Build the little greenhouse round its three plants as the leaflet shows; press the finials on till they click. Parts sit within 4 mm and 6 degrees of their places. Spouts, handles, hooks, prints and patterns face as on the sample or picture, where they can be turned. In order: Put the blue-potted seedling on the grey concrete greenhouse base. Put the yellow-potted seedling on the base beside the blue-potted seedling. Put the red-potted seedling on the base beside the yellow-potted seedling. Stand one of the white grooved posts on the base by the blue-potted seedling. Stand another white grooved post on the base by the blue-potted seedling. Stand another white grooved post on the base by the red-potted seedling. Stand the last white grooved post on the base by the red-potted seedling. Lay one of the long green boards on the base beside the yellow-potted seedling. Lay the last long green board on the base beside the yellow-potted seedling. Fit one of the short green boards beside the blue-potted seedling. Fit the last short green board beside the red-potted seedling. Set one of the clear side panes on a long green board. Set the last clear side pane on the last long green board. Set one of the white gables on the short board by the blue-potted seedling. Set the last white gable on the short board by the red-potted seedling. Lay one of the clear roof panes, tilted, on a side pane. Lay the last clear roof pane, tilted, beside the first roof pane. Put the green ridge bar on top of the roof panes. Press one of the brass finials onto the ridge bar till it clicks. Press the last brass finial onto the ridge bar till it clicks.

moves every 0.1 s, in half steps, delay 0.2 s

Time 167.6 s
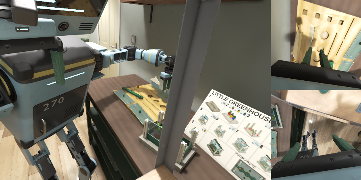C526 R453537312500600500449500414110e396518276 L565618500500600500413500450026e492560525

L502508511500500500500
hold
hold
hold
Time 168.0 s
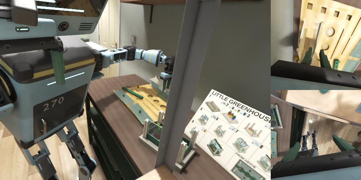C526 R453537312500600500449500414110e396518276 L566620504500600500413500450026e492560525

L503516500
L503534500
L501548498
L501548498
L500540500
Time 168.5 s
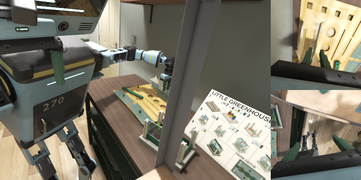C526 R453537312500600500449500414110e396518276 L566624504500600501413500450026e493561524

L500528500
L500514500
hold
hold
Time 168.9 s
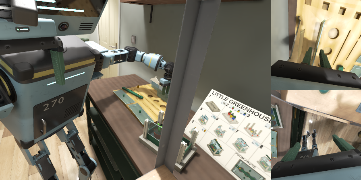C526 R453537312500600500449500414110e396518276 L566632504500600501413500450026e494562524

L500500500500500500474
hold
hold
hold
hold
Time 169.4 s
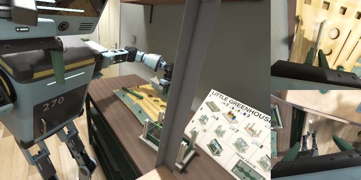C526 R453537312500600500449500414110e396518276 L566632504500600501413500450003e494562524

hold
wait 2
L500484500
L500466497
L499454487
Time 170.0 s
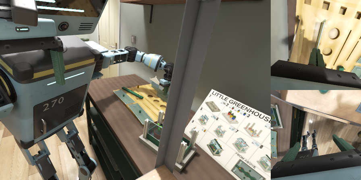C526 R453537312500600500449500414110e396518276 L566631504500600501413500450002e494562524

L498450469500498500500
L497450442500496500500
L496452419500496500500
L496456406499494502500
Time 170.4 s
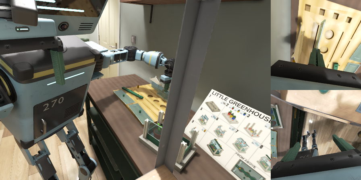C526 R453537312500600500449500414110e396518276 L566621497500600500414501449002e494561523

L495460400499492502500
L495464400500492500500e536496470
L494466402500492500500e537494465
L495466400500490500500e543494457
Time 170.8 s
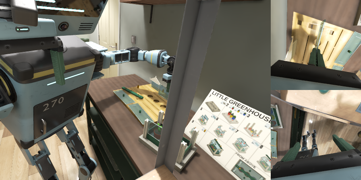C526 R453537312500600500449500414110e396518276 L565612476500600500417500444002e501561518

L496470399500490500500e544496453
L496468399500490500500e546494446
L494468398499492502500
L495468400499492502500
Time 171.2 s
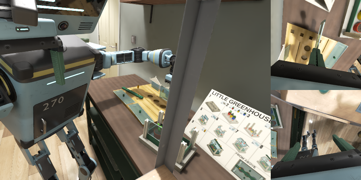C526 R453537312500600500449500414110e396518276 L564605454500600500421500438002e511560508

L495468400500490500500
L495470400500490500500
L494472398500492500500
L494472398498494499500
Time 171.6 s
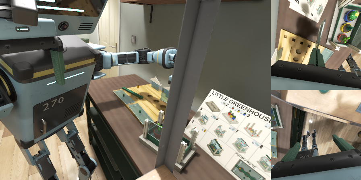C526 R453537312500600500449500414110e396518276 L563598432499600500426500433002e520558493

L495474400498494499500e528480419
L496478409500494500500
L497486422500494500500
L498496444
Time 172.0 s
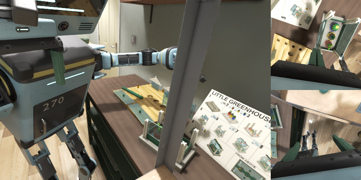C526 R453537312500600500449500414110e396518276 L563593411499600500429500430002e526555476

L498502464
L500504483
hold
hold
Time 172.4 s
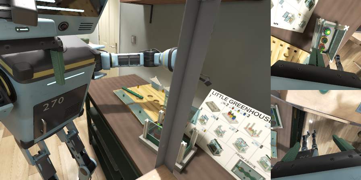C526 R453537312500600500449500414110e396518276 L562593402499600500430499428002e528555468

hold
L501508498503500502500
L503518500507500505500
L503522500
L503518500502500501500
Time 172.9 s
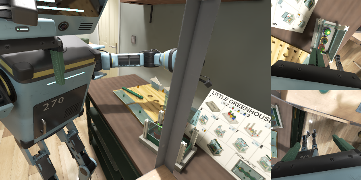C526 R453537312500600500449500414110e396518276 L563595402498600502430500428002e528555466

L501512498
L502508497
L502508497
L500510500
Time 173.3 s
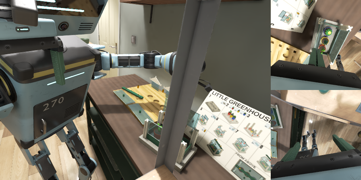C526 R453537312500600500449500414110e396518276 L563598401497600503430500428002e528556466

L498516503497500498500
L497520505493500495500
hold
L497502500
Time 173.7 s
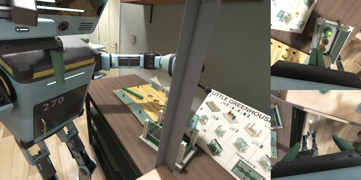C526 R453537312500600500449500414110e396518276 L563601402499600501430500428002e528558468

hold
L500500500
L502502501
L502516501
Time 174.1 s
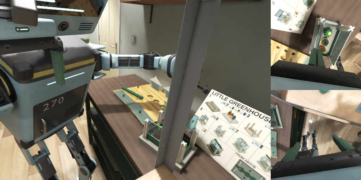C526 R453537312500600500449500414110e396518276 L562602402499600500430499429002e528558469

L500532500
L498546499
L498554499
L500550500
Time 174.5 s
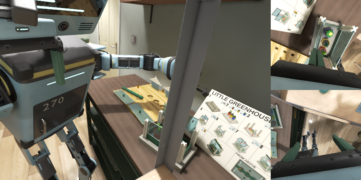C526 R453537312500600500449500414110e396518276 L563608402499600500430499428002e528561469

L500540500498500499500
L500528500
L500518500
L500508500
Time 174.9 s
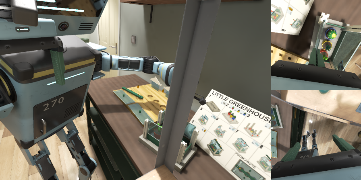C526 R453537312500600500449500414110e396518276 L562617402500600500430499428002e527565470

hold
hold
L500502500500500500511
hold
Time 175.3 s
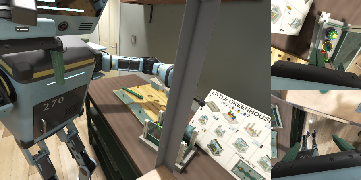C526 R453537312500600500449500414110e396518276 L562618402499600500430499428002e527566470

hold
hold
L500490500
L500474500
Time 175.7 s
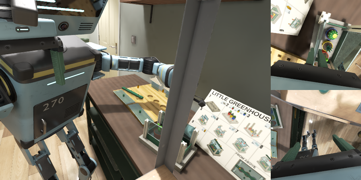C526 R453537312500600500449500414110e396518276 L562618402499600500430499428013e527566470

L501460513
L504456535500502500500
L511462564500504500517
L514474586500504500500
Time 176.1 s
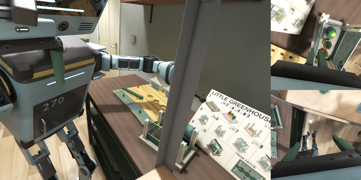C526 R453537312500600500449500414110e396518276 L563611405499600500430499429013e527563473

L517484600500506500500
L517490603500508500500e474490575
L518494606500508500500e471490572
L517496603500508500500
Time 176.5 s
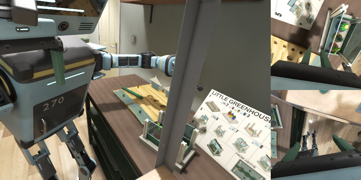C526 R453537312500600500449500414110e396518276 L566607426500600500427500432030e522561488

L516498605502508501500
L517498603502508501500
L517498603500508500500
L517500603501510498500
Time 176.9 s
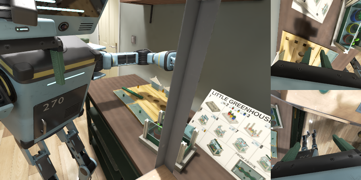C526 R453537312500600500449500414110e396518276 L570606448499600500423499437030e515560501

L517500603501510498500
L517500603500508500500
L517500603500508500500
L517500603500508500500
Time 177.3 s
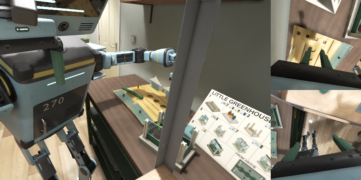C526 R453537312500600500449500414110e396518276 L573606471500600500418500442030e508560511

L517502603500508500500
L516504605500508500500
L517506600501508498500
L517508593503506500500
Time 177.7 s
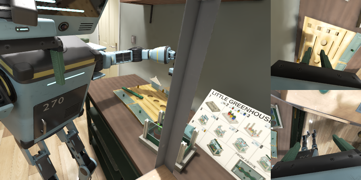C526 R453537312500600500449500414110e396518276 L576606493500600499415499447030e504560516

L514510574
L508514550500502500500
L505512528
L502506511
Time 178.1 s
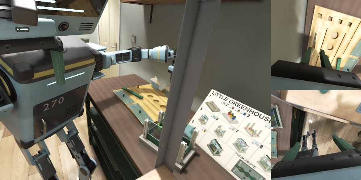C526 R453537312500600500449500414110e396518276 L579608510500600500413500450030e503561516

hold
hold
hold
L500518500
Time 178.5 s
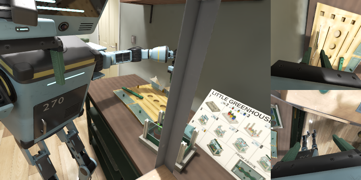C526 R453537312500600500449500414110e396518276 L579609511500600500413500450030e503561516

L500538500
L500548500e499502502
L500550500
L502540501
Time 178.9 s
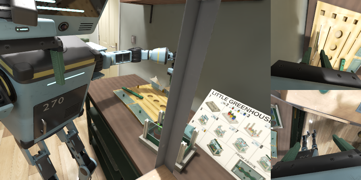C526 R453537312500600500449500414110e396518276 L579616511500600500413500450030e503562516

L500530500
L501514498
hold
L500500500
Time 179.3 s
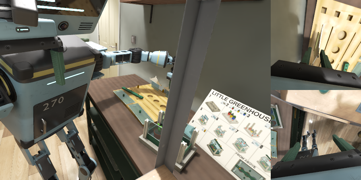C526 R453537312500600500449500414110e396518276 L579622511500600500413500450030e503563516

L500500500500500500470
hold
hold
hold
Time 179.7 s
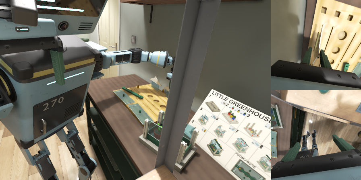C526 R453537312500600500449500414110e396518276 L579622511500600500413500450012e503563516

hold
hold
L500482500
L500464497
L497450483
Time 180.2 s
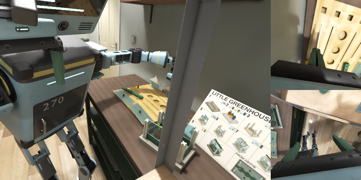C526 R453537312500600500449500414110e396518276 L579622511500600500413500450002e503562516

L496448465500504500500
L494446437500510500500
L494448412500518500500
L493454399500524500500
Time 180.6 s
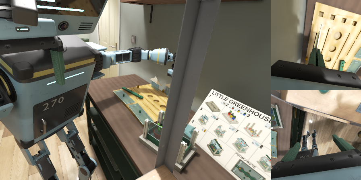C526 R453537312500600500449500414110e396518276 L579611506500600500412500452002e503561516

L492458398500524500500
L492462398500526500500
L493464397500528500500e529486466
L491466395500532500500
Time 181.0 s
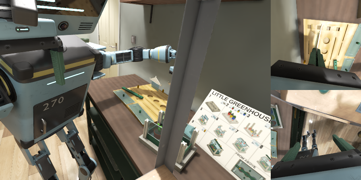C526 R453537312500600500449500414110e396518276 L577602484500600500405500468002e508559511

L491464395500532500500
L491466395500532500500
L492464394500534500500
L491466395499534502500
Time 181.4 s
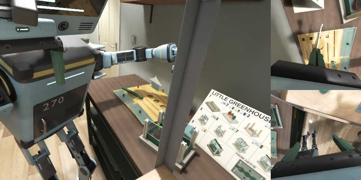C526 R453537312500600500449500414110e396518276 L576594462500600500400500490002e515557502

L491466395499534502500
L493466397500534500500
L493466397498534499500e527474428
L491466395500534500500e521464426
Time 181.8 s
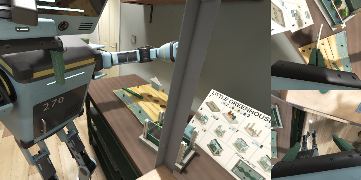C526 R453537312500600500449500414110e396518276 L574587439500600500401500516002e522554487

L491464395500534500500e516462423
L491468395500532500500e512456415
L492466394498530499500e507458411
L492470394498530499500
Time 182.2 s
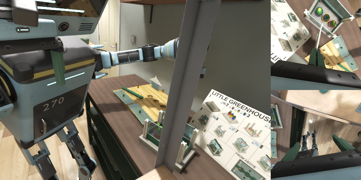C526 R453537312500600500449500414110e396518276 L573580416499600500409500541002e526546470

L491484395500528500500
L492480391498526499500
L491496393501524498500
L492518408501520498500
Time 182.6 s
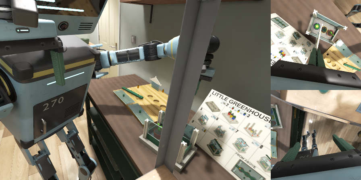C526 R453537312500600500449500414110e396518276 L571574393499600499420500559002e526540449

L494536429500514500500
L499540460
L500534483498502499500
L501520498
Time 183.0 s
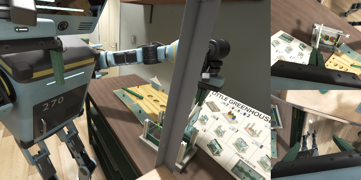C526 R453537312500600500449500414110e396518276 L570579375499600500428500569002e523542433

hold
L500498500
hold
L498500499
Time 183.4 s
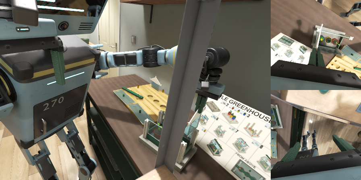C526 R453537312500600500449500414110e396518276 L570582374500600499428501570002e524544434

L497504498504502498500
L493510495506502495500
L495514494506502495500
L498514496
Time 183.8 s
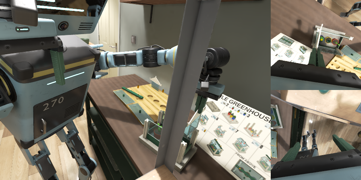C526 R453537312500600500449500414110e396518276 L569583373501600501429500570002e524544433

L498516499501500498500
L498516499
L498512499
L497506498
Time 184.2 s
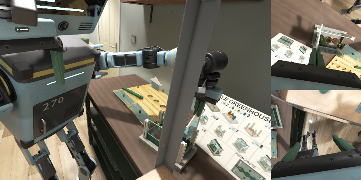C526 R453537312500600500449500414110e396518276 L569586373504600503429500571002e524545433

L498506499
L500508500499500502500
L507514505495500507500
L509518509491500509500
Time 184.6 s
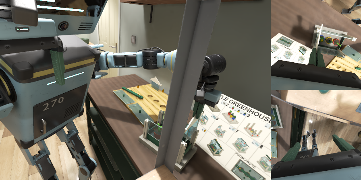C526 R453537312500600500449500414110e396518276 L568588372504600503429500571002e524546434

L507514507
hold
hold
hold
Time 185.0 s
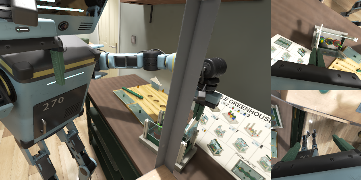C526 R453537312500600500449500414110e396518276 L570591374499600499429500571002e525548435

hold
L500516500
L500534500
L500548500
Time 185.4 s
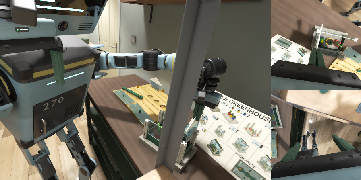C526 R453537312500600500449500414110e396518276 L570591373500600499429500571002e525549435

L500552500
L500550500
L500540500
L500526500499498502500
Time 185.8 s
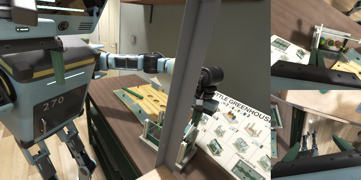C526 R453537312500600500449500414110e396518276 L570602374499600499429500570002e526554437

L500520500
L500510500
hold
hold
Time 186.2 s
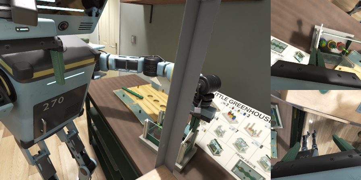C526 R453537312500600500449500414110e396518276 L570608374499600499428500570002e526557437

hold
L500500500500500500511
hold
hold
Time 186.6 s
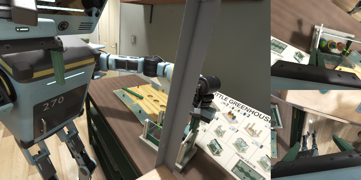C526 R453537312500600500449500414110e396518276 L570608374499600499428500570002e526557437

hold
L500490500
L500472500
L499454509
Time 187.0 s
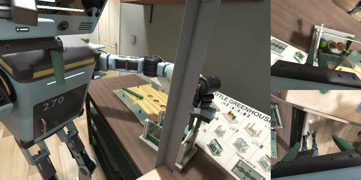C526 R453537312500600500449500414110e396518276 L570607374499600499428500570013e526556437

L497444525
L494452553500496500517
L495470583500490500500
L493488603500486500500
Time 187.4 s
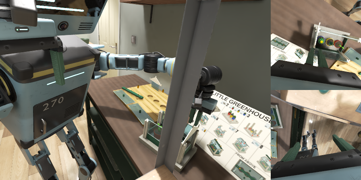C526 R453537312500600500449500414110e396518276 L569596379499600499428500569020e527552443

L491496609500482500500
L491502609500480500500
L491506609502480501500e486500603
L492506607502478501500
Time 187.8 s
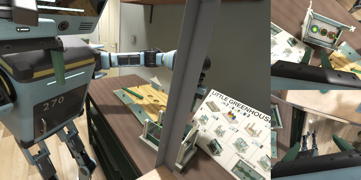C526 R453537312500600500449500414110e396518276 L567595402500600498420501559030e527552467

L493506610500476500500
L491510609500476500500
L491508609502476501500
L492508607502474501500
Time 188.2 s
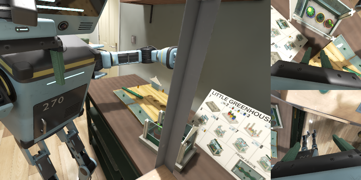C526 R453537312500600500449500414110e396518276 L565596425501600499411501545030e522554489

L492508607500472500500
L491508609500472500500
L491506609502474501500
L492508607502472501500
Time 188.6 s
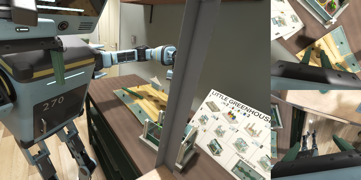C526 R453537312500600500449500414110e396518276 L563598449501600499403501526030e512556506

L492508607500472500500
L492508607500472500500
L492506607500472500500
L494508609500472500500
